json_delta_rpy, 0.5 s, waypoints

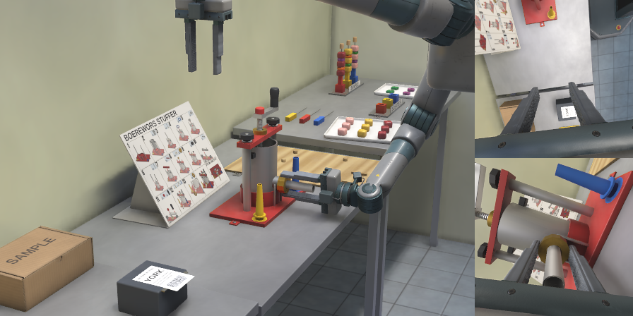R 540 -19 71, 100 -2 0, -1 -17 -99, 55. L 598 370 493, 0 0 -100, -100 3 0, 57. Camera -261 1982 884, 41 -85 -32, -90 -43 0

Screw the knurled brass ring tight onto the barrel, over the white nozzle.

{"right": {"position": {"x": -0.1, "y": 1.0, "z": 0.9}, "rotation": {"roll": 27.8, "pitch": -0.5, "yaw": 0.1}, "grip": 0.35}, "left": {"position": {"x": -0.2, "y": 0.1, "z": 0.3}}}
